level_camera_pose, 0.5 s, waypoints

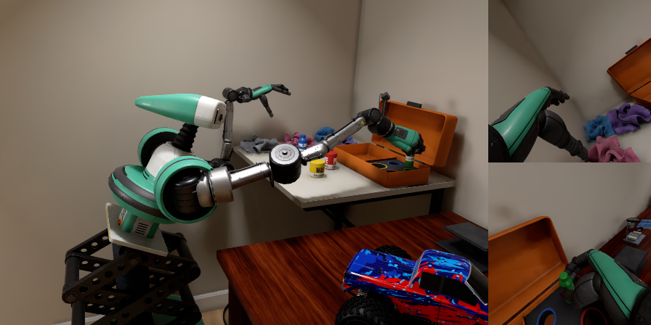R 579 378 1351, 45 67 59, 80 0 -60, 21, tips 15 27 124, 25 63 126, 6 63 125, -10 43 56, -22 42 51. L 154 295 1737, 72 65 26, -61 76 -22, 96, tips 15 12 123, 21 -106 124, 4 -106 125, -13 -107 122, -28 -104 102. Base. Camera 498, 0 31 95, 100 -1 0
R645594588545567559580500440021t500500500i500500500m500500500r500500500l500500500 L539574684572565526439576478096t500500500i500500500m500500500r500500500l500500500 B500500500

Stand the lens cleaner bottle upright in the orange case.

R646596588545567559580499440006t501519494i498490497m500492497r500499500 L539574684572564525440577478096
